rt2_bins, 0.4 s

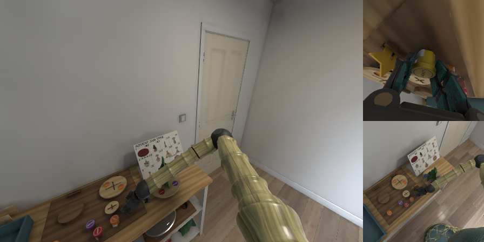R 689 23 60, 36 44 -82, -77 63 0, 42. Camera 132 -44 827, 81 -43 -40, -47 -88 0

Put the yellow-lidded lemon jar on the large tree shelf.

0 127 128 159 128 128 128 185
